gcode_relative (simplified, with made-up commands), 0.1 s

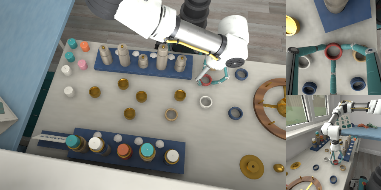R 396 57 16, 0 0 -100, -68 73 0, 48, tips 0 -30 199, 26 15 199, -26 15 200. Base. Camera 812 -128 779, -38 -8 -92, -14 99 -3

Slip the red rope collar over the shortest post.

G91 G1 X-0.3 Y-0.2 Z7.1 A0.0 B0.1 C-0.2 S30.7
M100 (thumb) 0.0 3.1 -0.6
M100 (index) -3.0 -1.5 -1.0
M100 (middle) 3.3 -1.8 -1.2
